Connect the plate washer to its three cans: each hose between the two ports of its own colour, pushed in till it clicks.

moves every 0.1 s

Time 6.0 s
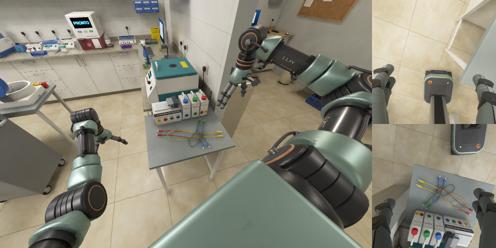C547 R554586366500600500417500444126t500425646i512574647m488574647e610548314 L399646336500600500583500556126t500575645i512426647m488426647e430597263 E466547

R501499497 L500499498t500499500i500501500m500501500
L497502495500504500500t500491500i500509500m500509500
L494507491501511499500t500488500i500512500m500512500
L488514483501520498500t500489500i500511500m500511500
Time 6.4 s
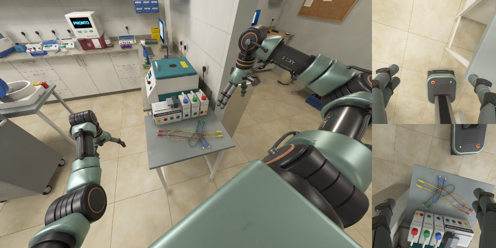C547 R554586366500600500417500444126t500425646i512574647m488574647e610548313 L397649333501600500588499547113t500566646i512436647m488436647e430599261 E466547

L482521476502530498500t500491500i500511500m500511500
L480524470503537499500t500493500i500511500m500511500
L480524468503539499500t500494500i500511500m500511500
L481523466502540500500t500494500i500511500m500511500
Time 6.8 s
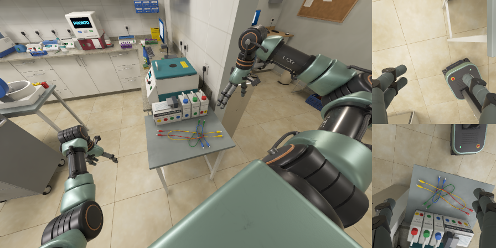C547 R554586366500600500417500444126t500425646i512574647m488574647e610548314 L389659322503600503600497495092t500557646i512448647m488448647e427609252 E466547

L482522465502541501500t500494500i500511500m500511500
L484521465502541501500t500493500i500511500m500511500
L485519464502541501500t500492500i500511500m500511500
L486517463502542502500t500491500i500512500m500512500
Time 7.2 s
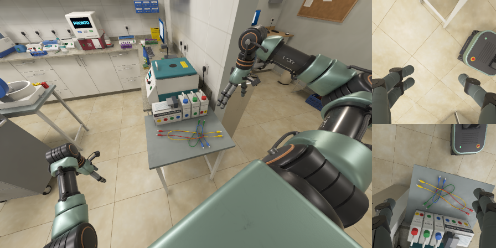C547 R554586366500600500417500444126t500425646i512574647m488574647e610548314 L383668307503600504579500439071t500549646i512461647m488461647e424618240 E466547

L488515463502542502500t500491500i500512500m500512500
L489514463502543503500t500491500i500512500m500512500
L490512464502543503500t500491500i500513500m500513500
L492511463501545503500t500489500i500506500m500506500
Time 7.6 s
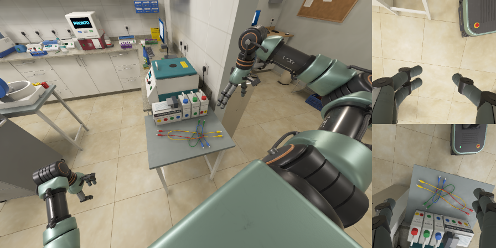C547 R554586366500600500417500444126t500425646i512574647m488574647e610548314 L378674292502600505528504404046t500538646i512475647m488475647e423625226 E466547

L493509464500545504500t500488500i500506500m500506500
L495508463500546504500t500487500
L497505464500545504500t500495499i500506499m500506499
L498504465499546503500t500483494i500514495m500514495
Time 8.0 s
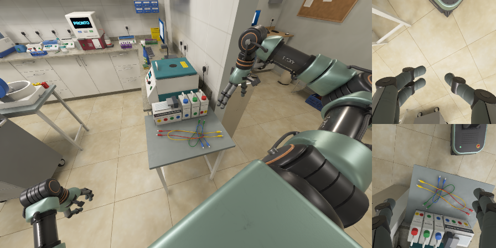C547 R554586366500600500417500444126t500425646i512574647m488574647e610547314 L377677277499600505463504407029t500526646i512480647m488480647e423629211 E466547

L500503467499546503500t500495499i500503499m500503499
L501502471499541503500t500498501i500496501m500496501
L501501479499530502500
L501500488499518501500i500495501m500495501
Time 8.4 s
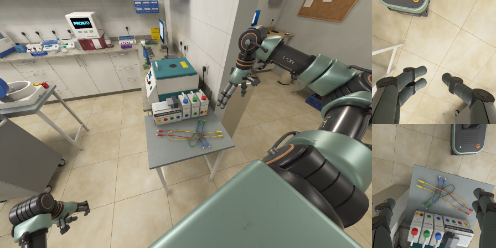C547 R554586367500600500417500444126t500425646i512574647m488574647e610547314 L377678267497600504421500439025t500522646i512479646m488479646e422630199 E466547

L500499495
hold
L500499499500500500500
hold
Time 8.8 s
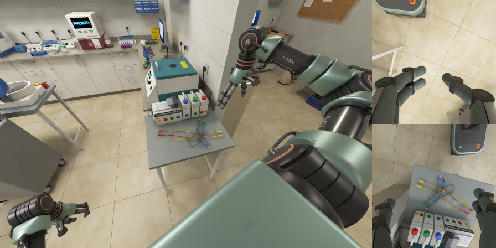C547 R554587366500600500417500444126t500425646i512574647m488574647e610547314 L377678266497600504419500441027t500523646i512479646m488479646e422630198 E466547

R500496498e501499499 L500497499
R500489498e500492500 L500490499e500490501
R501481498e500483500 L500481499e500482501
R501476497e501471498 L500476499e499478501
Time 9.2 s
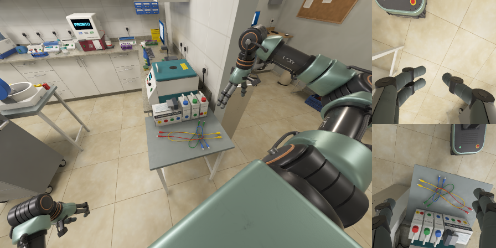C547 R554586366500600500417500444126t500425646i512574647m488574647e610549314 L377677266497600504419500441027t500523646i512479646m488479646e422631198 E466547

R500474497e501462496 L500474498e499478501
R500474498e500464497 L500475498e499478501
R500479498e500485502 L500480499e500478501
R500488498e499501504 L500488499e501484501
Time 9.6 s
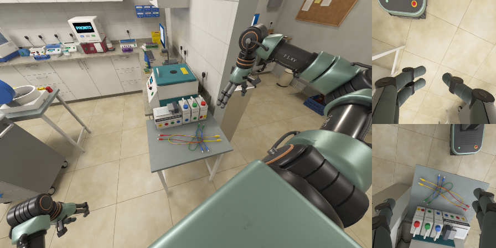C547 R554586367500600500417500444126t500425646i512574647m488574647e611546314 L377677266497600504419500441027t500523646i512479646m488479646e422631198 E466547

hold
hold
hold
hold
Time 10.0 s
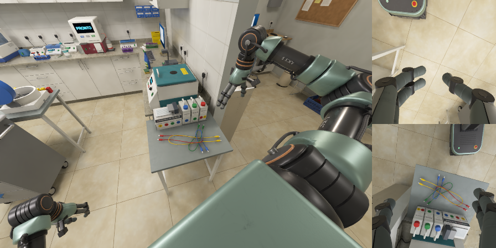C547 R554587366500600500417500444126t500425646i512574647m488574647e610548314 L377678266497600504419500441027t500523646i512479646m488479646e422630198 E466547

hold
B501499498
B504494491
B508488480
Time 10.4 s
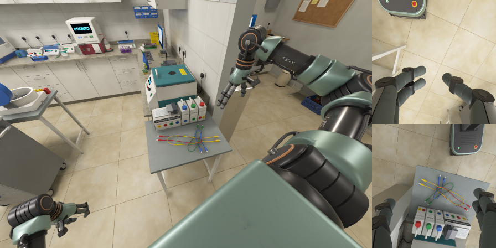C547 R554586367500600500417500444126t500425646i512574647m488574647e610548315 L377678267497600504419500441027t500523646i512479646m488479646e423630198 E466547

B512481470
B515475460
R504501503 B519469452
B522463443
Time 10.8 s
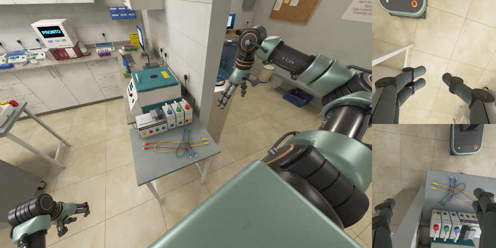C547 R554586367500600500417500444126t500425646i512574647m488574647e608548314 L377678267497600504419500441027t500523646i512479646m488479646e422630195 E466547

B524458436
B526454428
B527453425
B529450421
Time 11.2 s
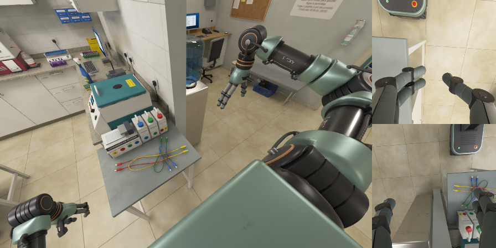C547 R554586366500600500417500444126t500425646i512574647m488574647e607547314 L377678266497600504419500441027t500523646i512479646m488479646e422630192 E466547

B529447418
B529447418
B529448420
B529450422
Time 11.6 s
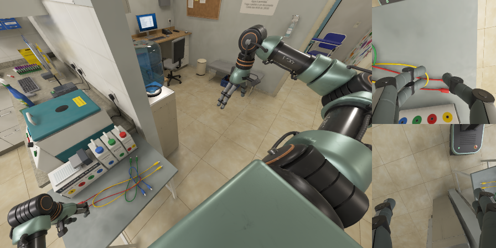C547 R554587366500600499417500444126t500425646i512574647m488574647e606547313 L377677266497600503419500441027t500523646i512479646m488479646e422629191 E466547

B527451424
B526454427
B523460436
B522464442
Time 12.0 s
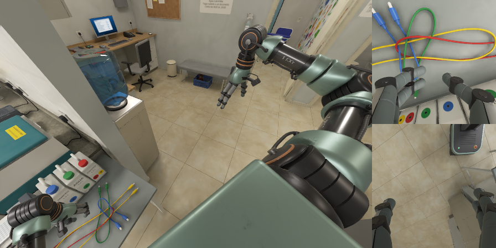C547 R554587366500600499417499444126t500425646i512574647m488574647e607547313 L377677265497600503419499441027t500523646i512479646m488479646e421630193 E466547

B519469450
B516474459
B512480468
B508487479
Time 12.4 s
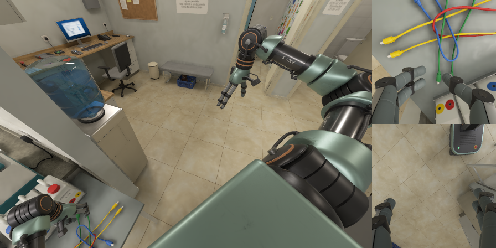C547 R553587366500600499417499444126t500425646i512574647m488574647e609547313 L377677265497600503419499441027t500523646i512479646m488479646e421629195 E466547

B504493489
hold
hold
L499500498
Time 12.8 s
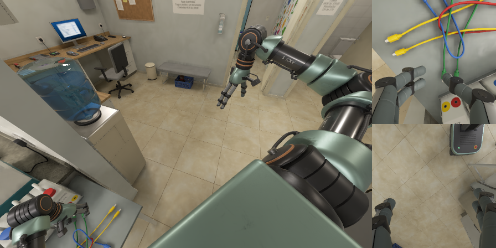C547 R554586366500600500417500444126t500425646i512574647m488574647e610547314 L377678266497600504419500441027t500523646i512479646m488479646e422630198 E466547

hold
hold
hold
hold
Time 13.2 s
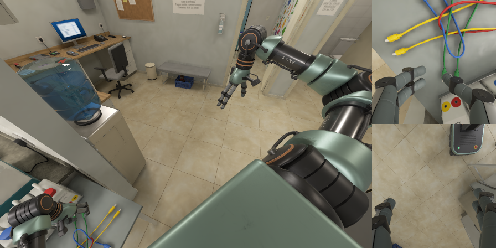C547 R554587366500600500417500444126t500425646i512574647m488574647e610547313 L377678266497600504419500441027t500523646i512479646m488479646e422630198 E466547

hold
hold
E503500
E520497
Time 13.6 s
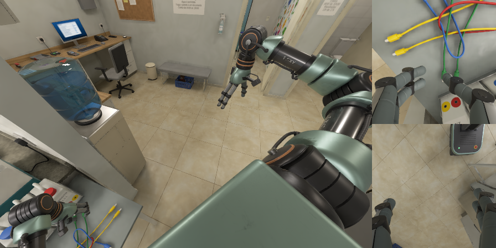C547 R555586366500600500417500445126t500425646i512574647m488574647e611547313 L377678267497600504419500442027t500523646i512479646m488479646e422630198 E467547

E549493
E584488
E612484
E628481
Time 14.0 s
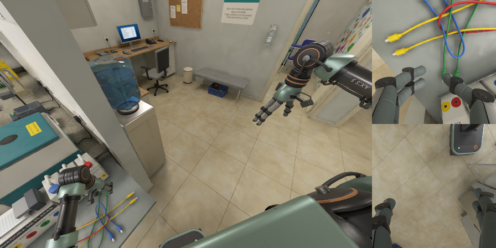C544 R599588339500600500403500476126t500425646i512574647m488574647e633548270 L398679306498600505404500473027t500523646i512479646m488479646e416631226 E487544

E628481
E611484
E580488
hold
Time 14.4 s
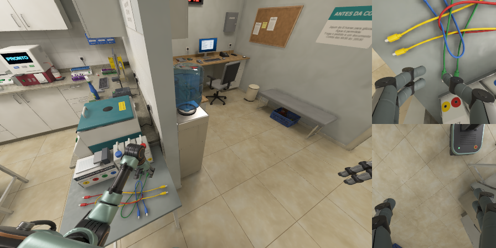C540 R638589284500600500402500521126t500425646i512574647m488574647e639550207 L443680342501600505402500518027t500523646i512479646m488479646e425632263 E513540

hold
hold
hold
hold
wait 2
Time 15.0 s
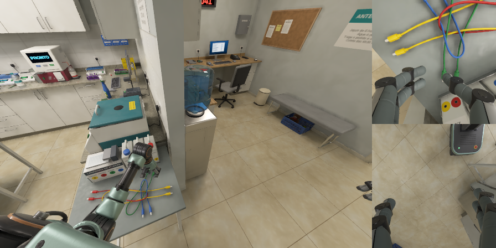C540 R640589278500600500403500525126t500425646i512574647m488574647e638550201 L448680345501600505402500522027t500523646i512479646m488479646e426632266 E515540

L496507508
L492514517
L488515526
L486511530
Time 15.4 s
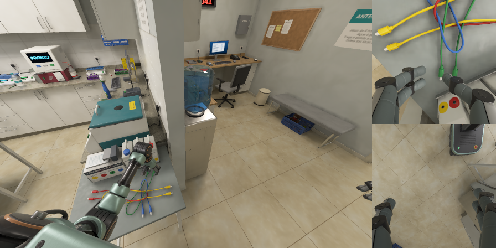C540 R640589278500600500403500525126t500425646i512574647m488574647e638550201 L445685351501600504402500522027t500523646i512479646m488479646e427631271 E515540

L489505522
L494502510
hold
hold
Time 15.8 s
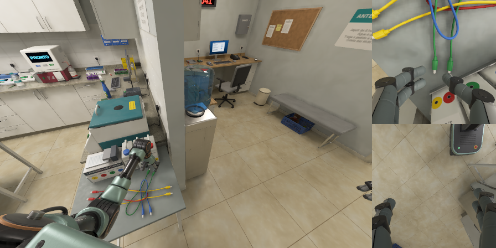C540 R640589278500600500403500525126t500425646i512574647m488574647e638550200 L443687357501600504402500522027t500523646i512479646m488479646e427629276 E515540

hold
hold
hold
hold
